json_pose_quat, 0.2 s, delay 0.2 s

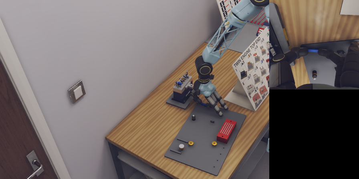R 652 -30 17, 0 0 -100, -100 -3 0, 28, tips 0 -30 158, 30 119 162, 0 21 159, -30 122 160. Camera -174 1180 1424, 58 -50 -65, -73 -66 -14
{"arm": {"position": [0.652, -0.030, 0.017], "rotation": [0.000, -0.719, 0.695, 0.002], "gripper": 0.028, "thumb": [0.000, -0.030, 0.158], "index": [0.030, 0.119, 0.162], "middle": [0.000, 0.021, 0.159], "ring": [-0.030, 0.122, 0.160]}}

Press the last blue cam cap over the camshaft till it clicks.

{"arm": {"position": [0.652, -0.030, 0.020], "gripper": 0.012, "thumb": [0.000, -0.026, 0.157], "index": [0.030, 0.115, 0.165], "middle": [0.000, 0.016, 0.158], "ring": [-0.030, 0.111, 0.167]}}
